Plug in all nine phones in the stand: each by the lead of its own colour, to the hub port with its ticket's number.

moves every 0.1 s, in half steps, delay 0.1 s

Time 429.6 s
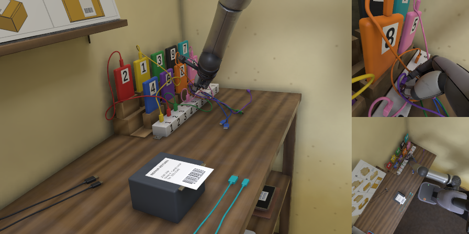C522 R510591531453585525544497590004t513528605i513552606m506537556r491535550e548497461

R500504498t504535481i507466480m500500499r500500499
R500506498502502498500m500500497r500501498
R500508498502500498500
R500510498504498498500m500500498r500501498
R498510498506496494500m500501498
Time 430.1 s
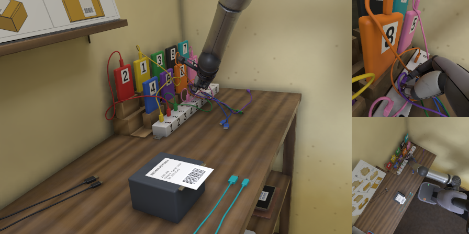C522 R510592531454585527546497589002t514529605i513551606m506537555r491536549e548498462

R496510496509498488500
R496510498505498488500
R496508500496500492500
R500508502488500503500
R504508504485500515500
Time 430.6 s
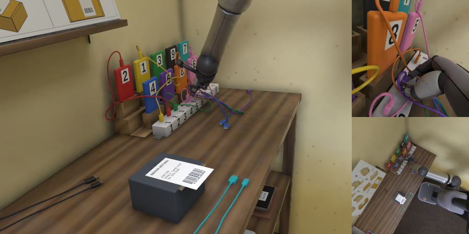C522 R510592531458586529544491589002t514530605i513551606m506538553r491536547e548499462

R508510500493500518500e490516467
R506510496503500514500e485530447
R500508494512500501500e490526465
R494508494515500489500e496520492
R494506496507500486500
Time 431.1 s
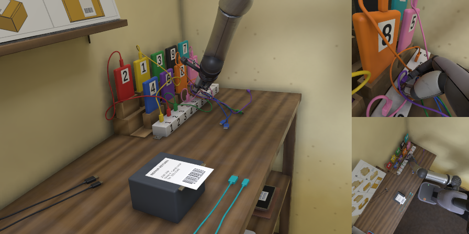C522 R510592531451583527545497589002t515530604i513552606m506538553r491536547e547501458

R496506498498500492500
hold
hold
hold
R498508500498500500500
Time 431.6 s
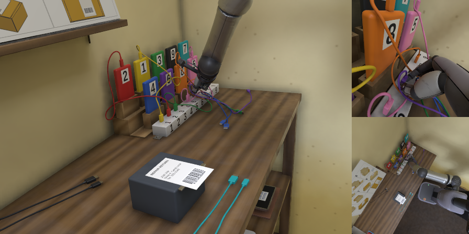C522 R510592531455585529544493589002t515530604i513552606m506538553r491536547e547500459

R498510500496500500500t502534481i507464479r500500499
R498512500494500500500
R498512500492500500500
R498514502488500499500
R498514502486500501500
